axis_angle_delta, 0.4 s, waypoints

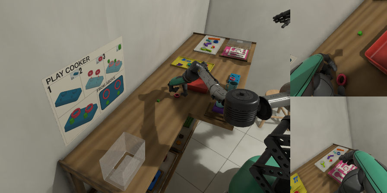R 430 -342 306, 60 48 -64, 69 -72 10, 96, tips 15 -12 123, 21 106 124, 4 106 125, -13 107 122, -28 104 102. L 596 307 16, -1 0 -100, -99 -16 1, 25, tips 17 -19 107, 16 -75 108, 6 -43 74, -10 -40 66, -21 -39 59. Base. Camera 48 1012 650, 61 -53 -60, -66 -75 0

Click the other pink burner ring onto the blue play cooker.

right position: 0.0 0.0 0.0
left position: 0.1 0.3 -2.5; gripper: 2.5; thumb: 0.0 0.0 0.0; index: 0.0 0.0 0.0; middle: 0.0 0.0 0.0; ring: 0.0 0.0 0.0; little: 0.0 0.0 -0.1
base: 0.0 0.0 0.0
